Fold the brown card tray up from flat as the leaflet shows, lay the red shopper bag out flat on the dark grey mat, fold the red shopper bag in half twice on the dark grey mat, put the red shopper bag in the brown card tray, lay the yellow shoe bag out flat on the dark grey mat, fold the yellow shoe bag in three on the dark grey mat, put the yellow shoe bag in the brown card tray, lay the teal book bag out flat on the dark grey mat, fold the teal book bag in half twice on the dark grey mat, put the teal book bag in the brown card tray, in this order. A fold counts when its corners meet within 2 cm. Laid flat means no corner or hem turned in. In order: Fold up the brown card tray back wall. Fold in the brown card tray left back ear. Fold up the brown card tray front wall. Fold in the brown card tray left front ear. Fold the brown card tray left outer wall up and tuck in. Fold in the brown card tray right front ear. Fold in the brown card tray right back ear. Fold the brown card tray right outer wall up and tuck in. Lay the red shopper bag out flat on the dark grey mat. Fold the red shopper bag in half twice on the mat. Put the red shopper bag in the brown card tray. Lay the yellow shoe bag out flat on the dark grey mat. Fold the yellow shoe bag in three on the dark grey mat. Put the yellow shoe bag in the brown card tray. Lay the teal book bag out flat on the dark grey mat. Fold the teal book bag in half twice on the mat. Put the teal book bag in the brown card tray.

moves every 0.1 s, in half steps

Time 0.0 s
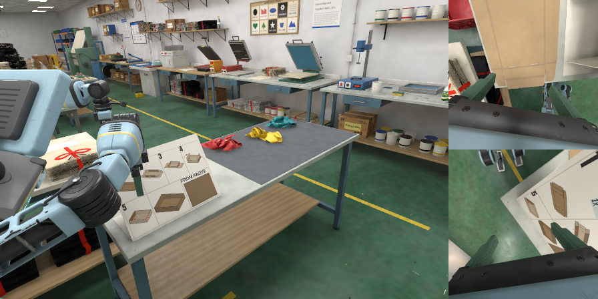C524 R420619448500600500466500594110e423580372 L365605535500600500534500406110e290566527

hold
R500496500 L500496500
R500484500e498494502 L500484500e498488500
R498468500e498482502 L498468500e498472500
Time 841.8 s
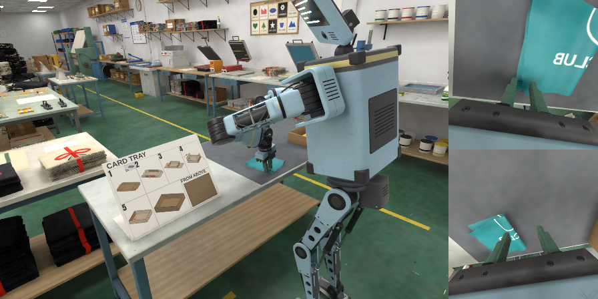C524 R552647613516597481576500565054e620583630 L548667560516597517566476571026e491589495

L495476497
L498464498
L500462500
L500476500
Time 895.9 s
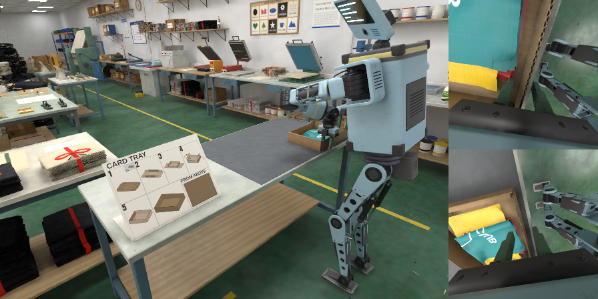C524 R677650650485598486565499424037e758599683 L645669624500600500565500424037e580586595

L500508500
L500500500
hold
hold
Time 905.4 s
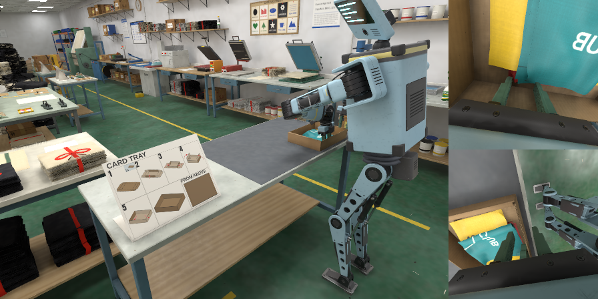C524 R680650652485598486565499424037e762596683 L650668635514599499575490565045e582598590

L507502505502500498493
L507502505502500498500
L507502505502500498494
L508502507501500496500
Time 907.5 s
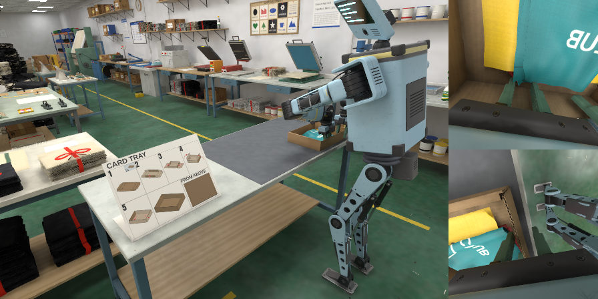C524 R675664647486598488565500424037e756607679 L652668636517599501575486565031e582598590

R495522497
R498514498
hold
hold
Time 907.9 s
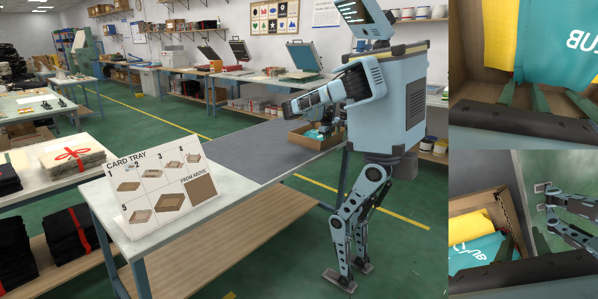C524 R675667647486598488565500424037e756608678 L652668636517599501575486565031e582598590

hold
R500502500
R500504500
R500508500
R500510500
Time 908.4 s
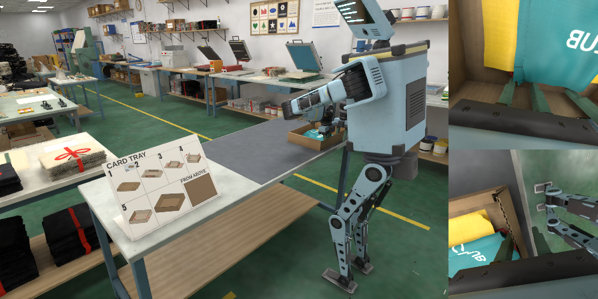C524 R675668647486598488565500424037e756608678 L652668636517599501575486565031e582598590

R500510500
R498510500
R498508500
R500500500 L500500500
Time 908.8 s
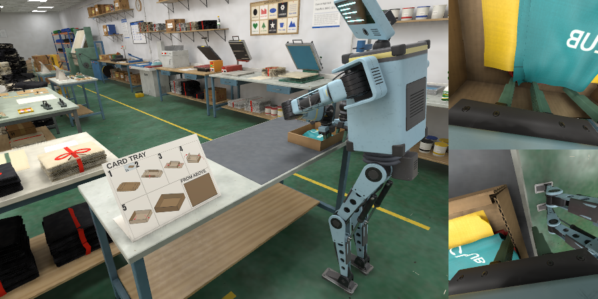C524 R675669647486598488565500424037e756609678 L652668636517599501575486565031e582598590

hold
hold
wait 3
L500500500502500498500
R500502502498500500500 L500500500504500497500
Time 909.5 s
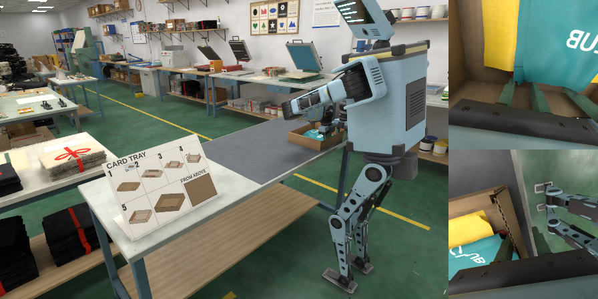C524 R675669647486598488565500424037e756609678 L652668636518598502575485565031e582598590

L500502500504500497500
R500502500 L500502500503500495500
hold
hold
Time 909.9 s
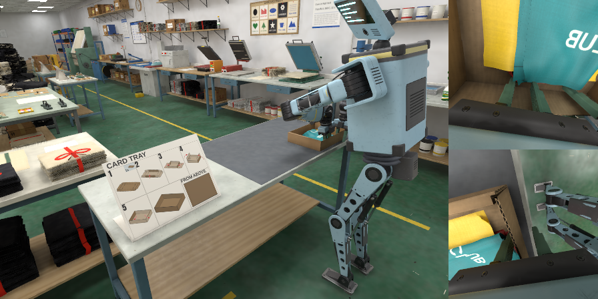C524 R675669647486598487565499424037e756609678 L652668636520598504574482564031e581599588

hold
hold
R503502504 L500502500500500500503
R505502505 L500502500498500500505
R505502505 L498502498
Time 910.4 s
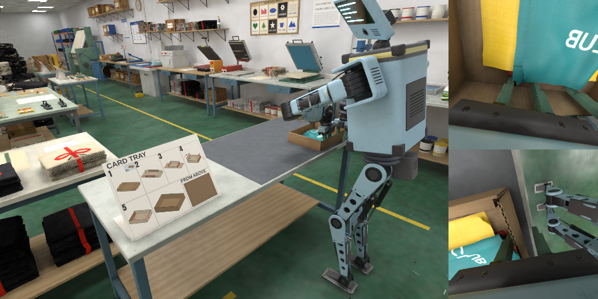C524 R675669648486598487565500424037e757608678 L652668636520598503574483564036e581599588

R505502505
R507502505500500500500 L498502498500500502500
R507502505 L498502498498500502500
R505502503
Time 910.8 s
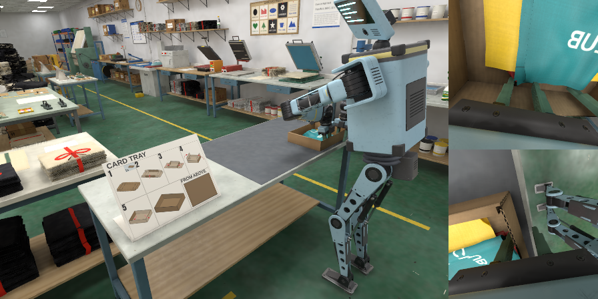C524 R676669649485598487565500424037e758607678 L651668636519598503575484565036e581598589

L500502500500500500503
L500502500500500500503
hold
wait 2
L498502498
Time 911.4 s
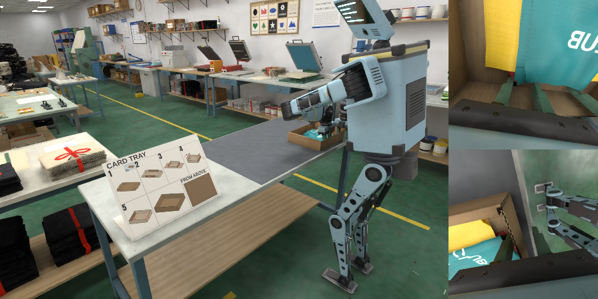C524 R677669649485598487565500424037e758607678 L651668636519598503575484565039e581598589

L497502496500500500504
L497502496
L498502498498500502503
L498502498
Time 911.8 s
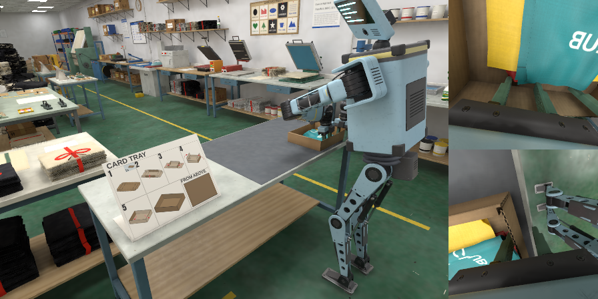C524 R677669649485598487565500424037e758607678 L651668635518598502575485565046e581598589

L498502498
hold
L498502498
hold
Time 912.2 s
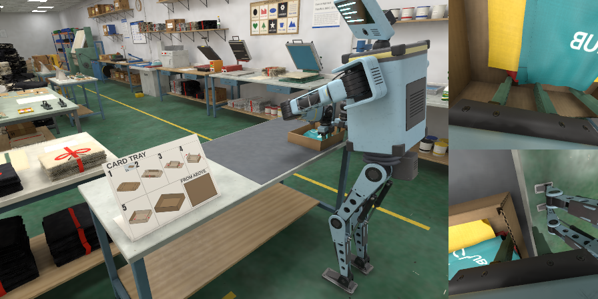C524 R677669649485598487565500424037e758607678 L650668635518598502575485565046e581598589

hold
L500494500
L500488500
L500484502
L500480502
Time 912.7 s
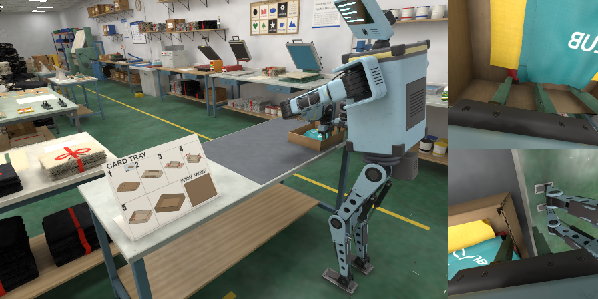C524 R677669649485598487565500424037e758607678 L650665635518598502575485565046e580597589

L498472500498500500500
L494464499
L490462502
L488464502498500498500
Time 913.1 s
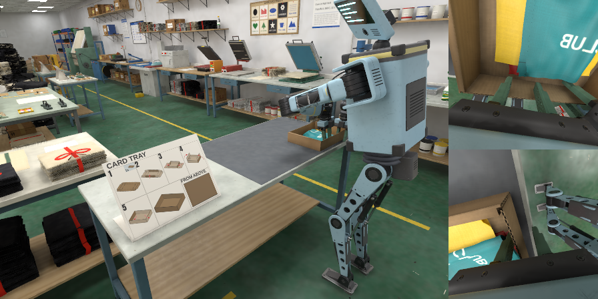C524 R677669649485598487565500424037e758607678 L649659635517598501575486565046e578593589

L480468504496500499500
L477472505495500497500
L484484503
L494496501
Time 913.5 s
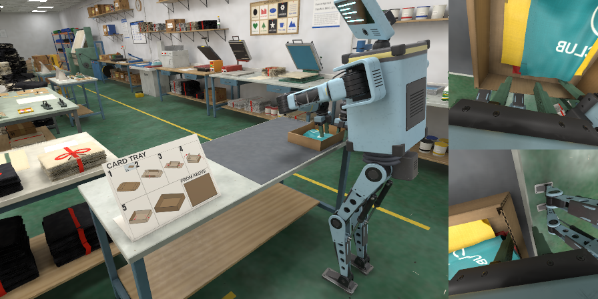C524 R677669649485598487565500424037e758607678 L645652636519598499575486565046e575590588

hold
hold
R500494500
R502484500
R500478500
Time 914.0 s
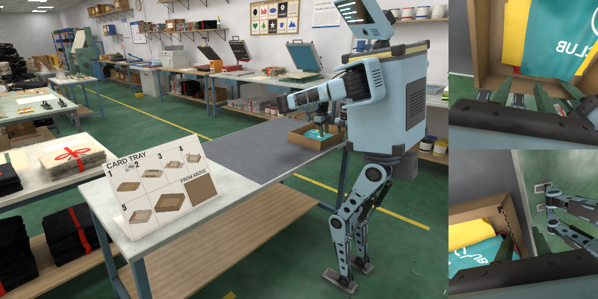C524 R677668649486598487565500424037e759607678 L645652636519598499575486565046e575590589

R500476498
R502464498
R502452498498500502500
R502444498
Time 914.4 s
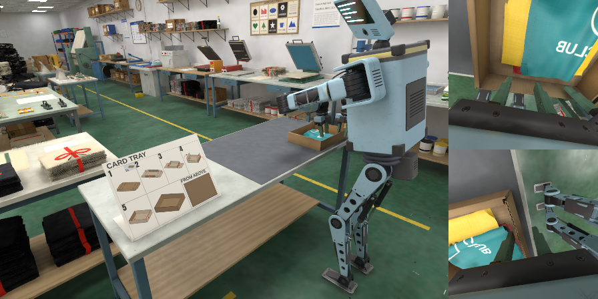C524 R677660648485598487565500424037e759604680 L645652636519598499575486565046e575590589

R502448498498500500500
R502470498498500500500
R500490498
hold
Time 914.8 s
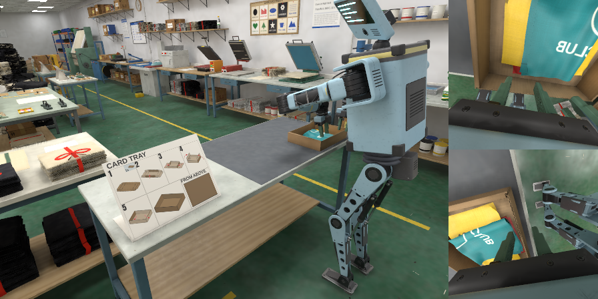C524 R677653648484598486565500424037e759602681 L645652636519598499575486565046e575590589

hold
R481488524502488498487 L500500500501500506485
R463474547504474497475e458486525 L498500498504500509469
R456470556504470497500e451482529 L498500498506500511500
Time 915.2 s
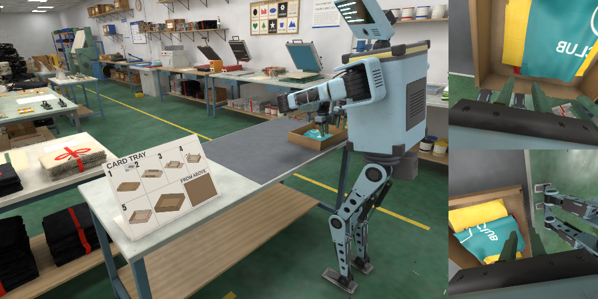C524 R674651651486598486569500428026e754601684 L645652636516599500575488565036e576589589

R458472556503470495482 L498500500507500513471
R458470556503470495500 L500500500505500513500
R458470554504470497500 L498498498505500513500
R459484539502468500500
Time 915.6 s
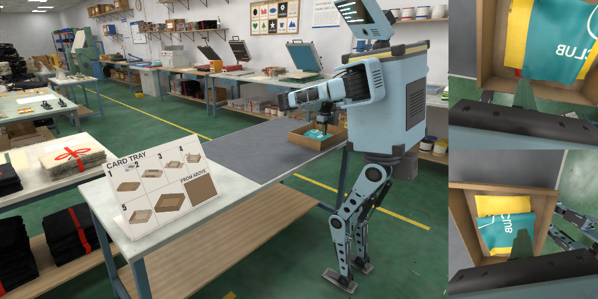C524 R664643665493599486586499449000e744598689 L645652636506600504576493565000e577588592

R458496523500466500500
R459500517500464498500
R459500517500464498500
R461500516500466500500
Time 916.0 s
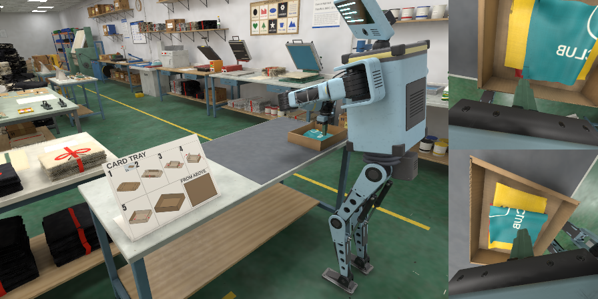C524 R656643669497599484595498470000e733597691 L645652635505600505576493565000e577588592

R461500516498466500500
R461500516498466500500
R461500516500466500500
R460502514500466500500
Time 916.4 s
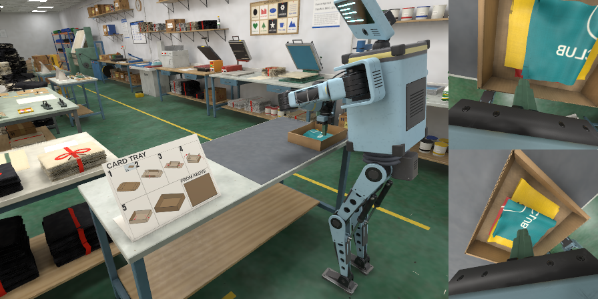C524 R646643673502598483600498500000e722596691 L645652636505600505576493565000e577588592

R459504511500466498500
R458506507500466500500
R457508501498466500500
R454512493498464500500
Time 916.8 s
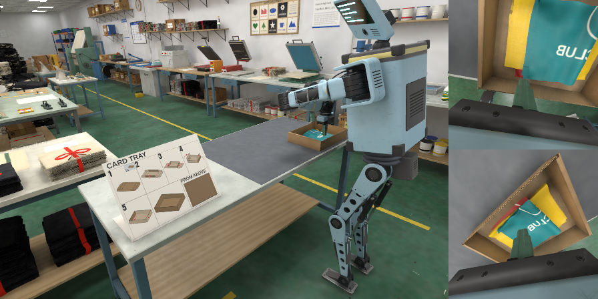C524 R637644675507598483597498526000e711595690 L645652636505600505576493565000e577588592

R448516484500462502500
R446520476501464504500
R447524472498466502500
R449524470498464502500
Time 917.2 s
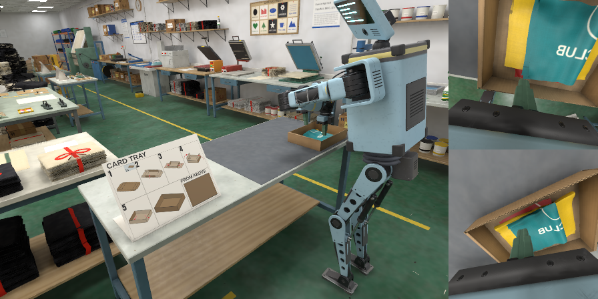C524 R626649670511598484586499552000e697595685 L645652635505600505576493565000e577588592

R451522471501468504500
R470514482500480502500
hold
hold
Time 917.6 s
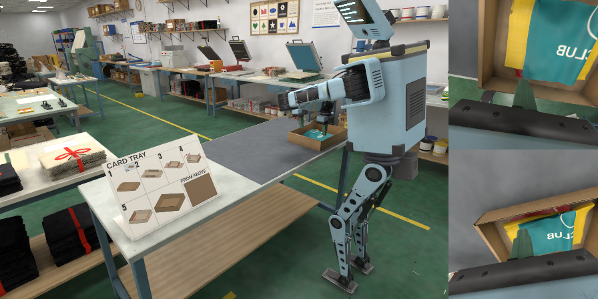C524 R619651666512598486576500565000e690595681 L644652635505600505576493565000e577588592

hold
R495516485493500495500 L492512510506500511500
R490530469487500488500 L484522520511500522500
R489534466487500488500 L484526522511500522500
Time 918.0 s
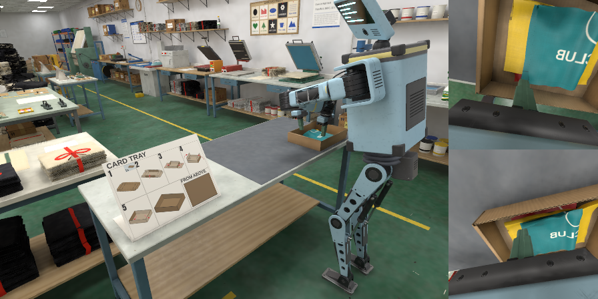C524 R618655663516597481576500565000e686596678 L643655638497600509576497564000e579587594

R492532473490500492500 L486526519510500516500
R498534480493500495500 L490528512506500511500
R501532487 L495528507
R503532493 L495528505
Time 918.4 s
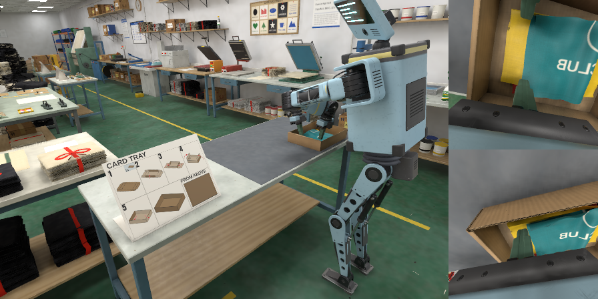C524 R617662658520595476576501565000e683599674 L641661641488598513577500564000e582589596

R503530495 L496528503
R501518496 L498516502
R500506498 L500504500
L500500500
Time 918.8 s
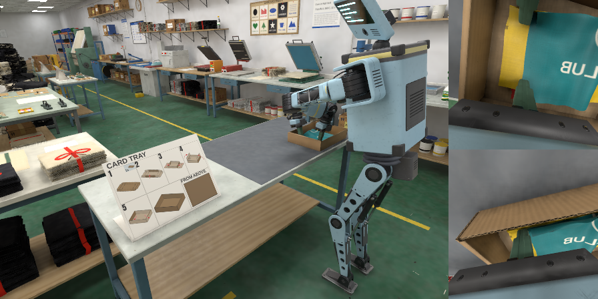C524 R617666658520595476576501565000e683601673 L640665641489598513577500564000e583591595

hold
hold
R500504500
R500508500
R500510500
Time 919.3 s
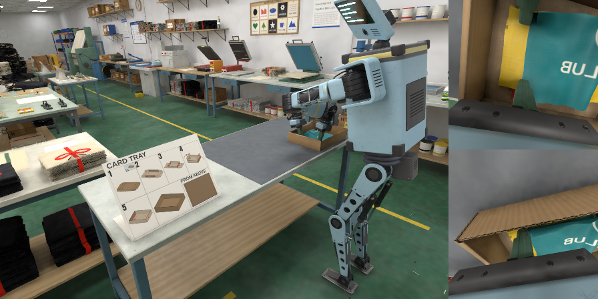C524 R617666658520595476576501565000e683601672 L640665641489598513577500564000e583591595

R500512500
R500496500
hold
hold
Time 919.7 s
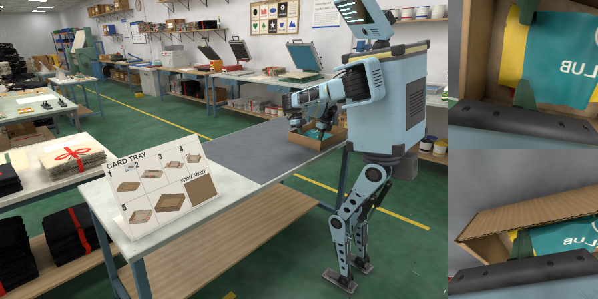C524 R617667658520595476576501565000e683601673 L640665641489598513577500564000e583591595

hold
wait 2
L500502500
L500506500
L500510500
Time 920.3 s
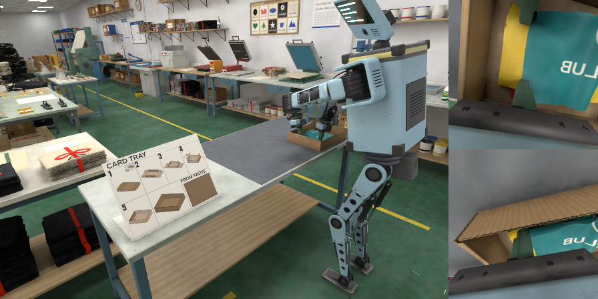C524 R617667658520595476576501565000e683601673 L640665641489598513577500564000e583591595

L500510500
L500510500
L500510500
L500508500
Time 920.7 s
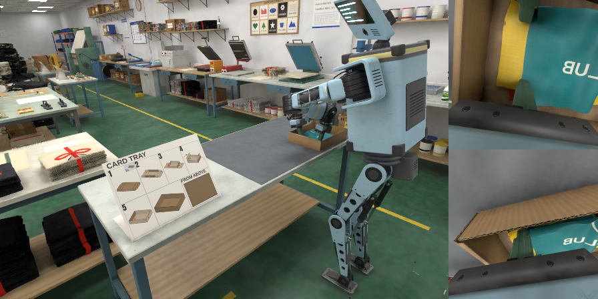C524 R617667658520595476576501565000e683601673 L640667641489598513577500564000e583592595

L500498500
hold
hold
hold
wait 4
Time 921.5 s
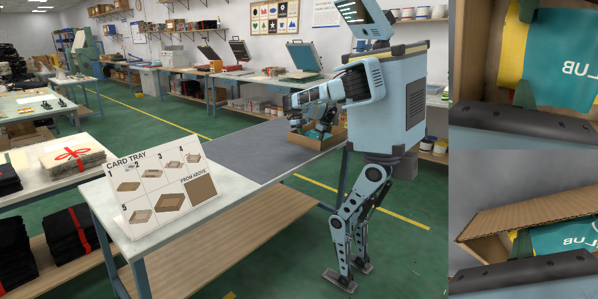C524 R617667658520595476576501565000e683601673 L640667641489598513577500564000e583592595

R498502500 L500502500
L500502500500498500500
hold
hold
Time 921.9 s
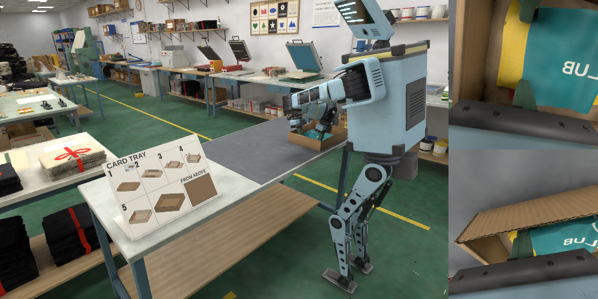C524 R617667658520595476576501565000e683601672 L640667641489598513576500565000e583592595

R500504500
R500506500
R500508500
R500510500
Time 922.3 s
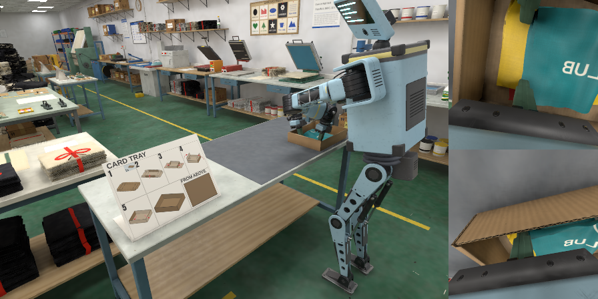C524 R617668658520595476576500565000e683601672 L640667641489598513576500565000e583592595

hold
R500500500
hold
R498500500
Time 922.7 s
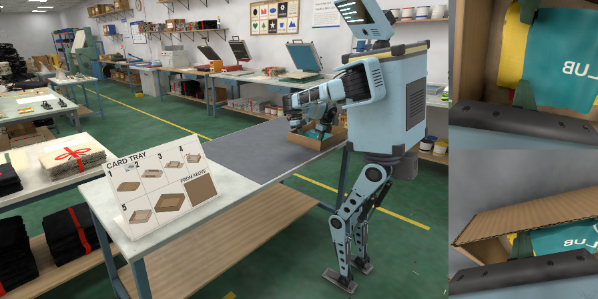C524 R617668658520595476576500565000e683601672 L640667641489598513576500565000e583592595

hold
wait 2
R498502498502500500500
R498504498 L500500500
L502500498
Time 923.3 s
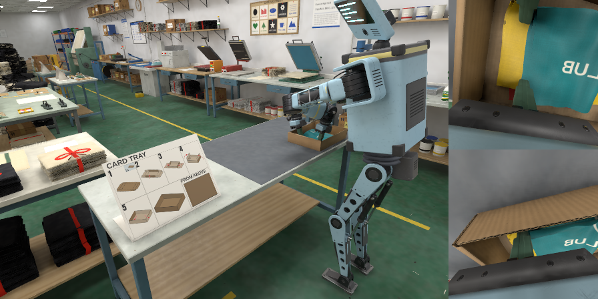C524 R617668658520595477576499565000e682601672 L640667641489598513576500565000e583592595

L505500495
L507502494
L507502494
L505500495
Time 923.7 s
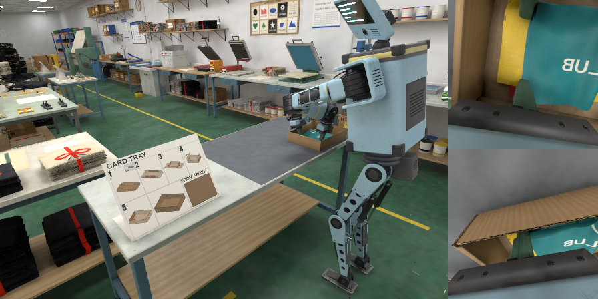C524 R617668658520595477576499565000e682601672 L642667640488598513576500565000e584592595

L505500495
hold
hold
hold
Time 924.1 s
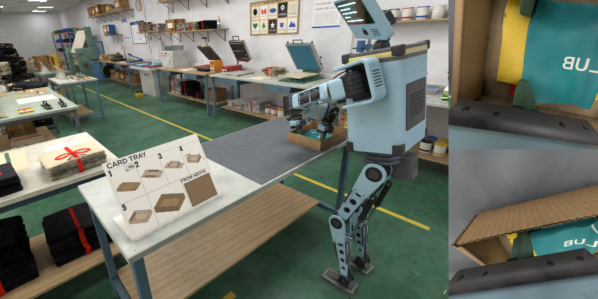C524 R617668658520595477576499565000e682601672 L642667639488598513576500565000e584593595

R498490500 L500490500
R496478501 L500478500
R495470505 L502472498497500496500
R498472509 L503472495494500491500
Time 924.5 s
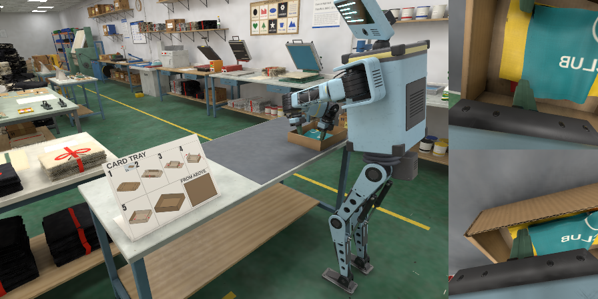C524 R616663658520595477576500565000e682599673 L642662639491599512576500565000e583591595

R499472516 L507468492489500484500
R501470522 L510464490483500477500
R503470526 L514462487480500473500
R503474524 L514464487483500475500
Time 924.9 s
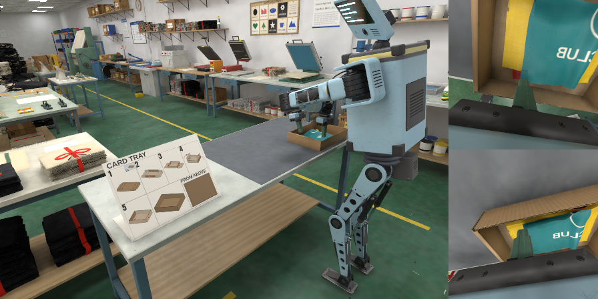C524 R617657663520595477576500565000e683596676 L645654636507600500576494565000e579588593

R501484516 L509478494490500484500
L502494498497500495500
hold
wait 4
L502502500
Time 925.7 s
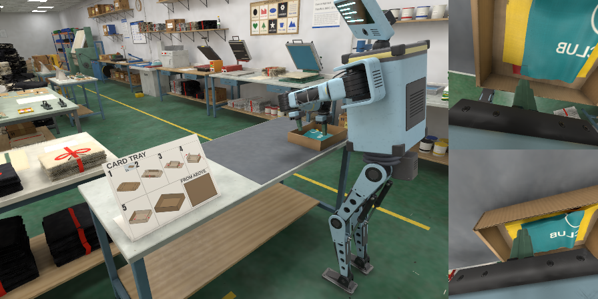C524 R617655664520595477576500565000e683595676 L645652636512599497575493565000e577588592

hold
L500502500
hold
hold
R510508490 L507510505505500505513
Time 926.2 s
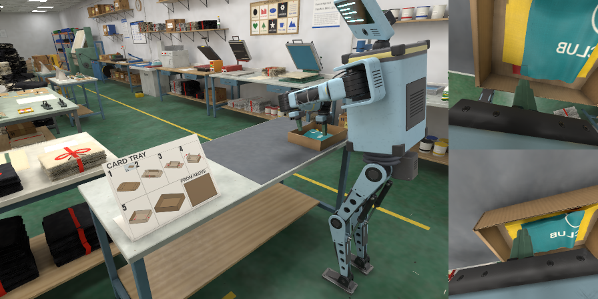C524 R617655664520595477576500565000e683595676 L645653636511599498575493565000e578588592

R520516479498500498500 L516522507509500512522
R524520479 L518528507511500512500
R519518484 L514526507510500510500
R510518488 L507528503
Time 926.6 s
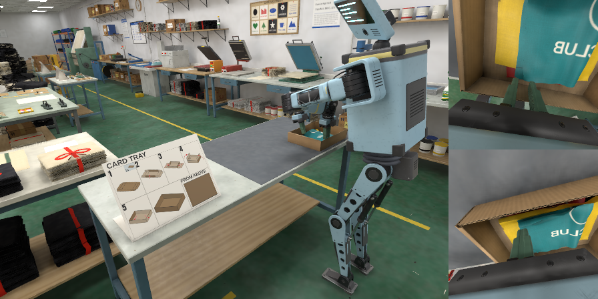C524 R621660660521595476576500565000e687598677 L649659638503600505576495565022e582590595

R503518495 L502530502
R500518500 L498532500
R500518500 L500530500
R498516502 L500518500
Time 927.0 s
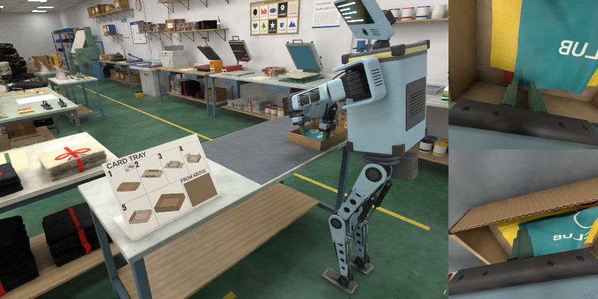C524 R621663660521595476576500565000e687600676 L649665638503600505576495565022e584594595

R495514505 L500506500500500502500
R493512508
R495512505
R497508505
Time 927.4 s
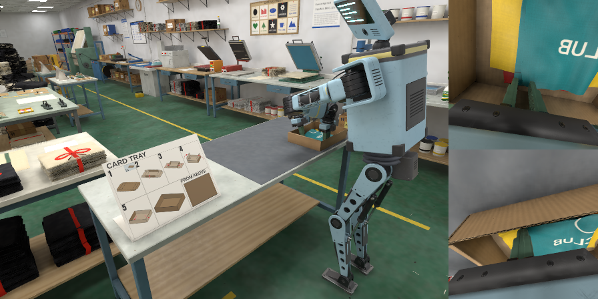C524 R620666661521595476576500565000e685600675 L649666638502600505576495565022e584594595

hold
R500500502500500500500
R500500500
hold
L500504500
L500508500
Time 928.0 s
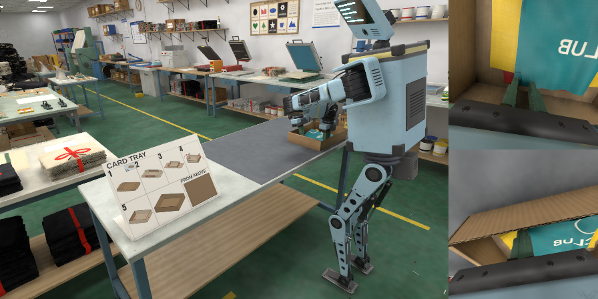C524 R620666661521595476576500565000e685600675 L649666638502600505576495565022e584594595

L500510498
L500510500
L500510500
L500510500
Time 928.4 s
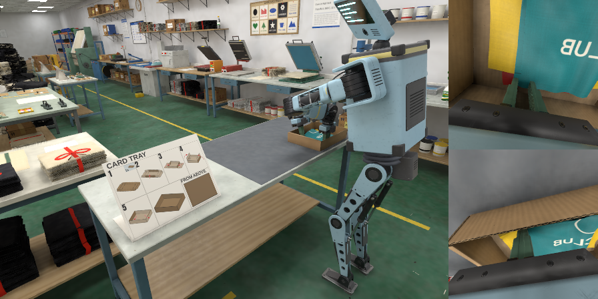C524 R620666661521595476576500565000e685600675 L649668638502600505576495565022e585595594

L500500500
hold
hold
hold
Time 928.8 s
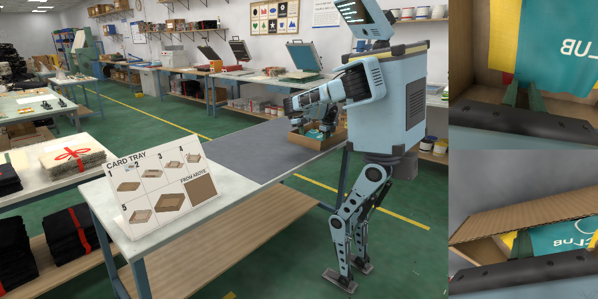C524 R620666661521595476576500565000e685600675 L649668638502600505576495565022e585595595

hold
hold
L500500500501500496500
L500502500505500493500
L500502500507502492500
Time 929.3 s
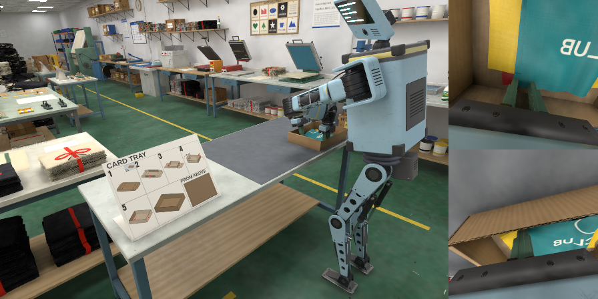C524 R620666661521595476576500565000e685600675 L649668638504600506576493565022e583595593

L500502498505502493500
hold
hold
L500502500
hold
